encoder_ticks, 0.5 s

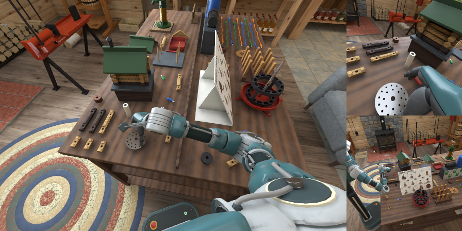R joints 30 31 -54 121 23 -75 64, 458 36 80, -5 33 -94, 99 11 -1, 96, tips 15 -12 123, 23 106 124, 6 106 125, -10 40 66, -22 39 60. Torso joints 719. Base. Camera 122 -24 630, 55 -17 -81, -29 -96 0
2395,2398,1437,3424,2304,1190,2780,96,15,-12,123,23,106,124,6,106,125,-10,40,66,-22,39,60,719,0,0,2048

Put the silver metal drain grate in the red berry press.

2371,2377,1414,3379,2266,1249,2787,96,15,-12,123,23,106,124,5,106,125,-10,40,66,-21,39,60,719,0,0,2048
